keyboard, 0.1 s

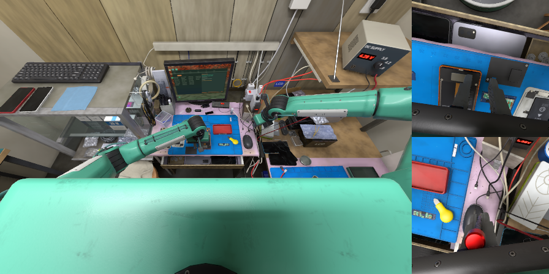R 275 627 435, -11 96 24, 92 0 38, 6. L -43 722 353, -1 100 0, -100 -1 -2, 27. Base. Head 0 60. Camera 765, 0 87 50, 100 0 0

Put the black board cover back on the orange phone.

R> x6 L> a15 f1 s3
